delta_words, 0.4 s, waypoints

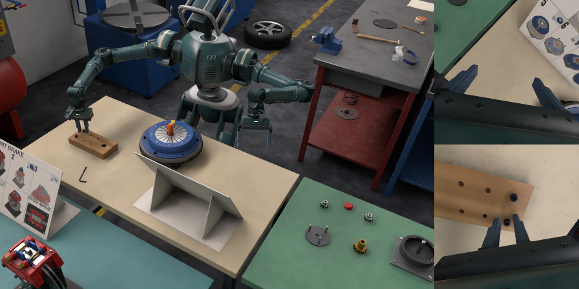R -589 1226 1569, 0 100 0, -100 0 7, 25. L 204 1059 1294, 0 91 -42, -100 0 -1, 110. Base. Camera 1277, 3 63 77, 100 -5 0

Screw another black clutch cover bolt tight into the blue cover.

R right 0 close 25 L right 0 B500500500
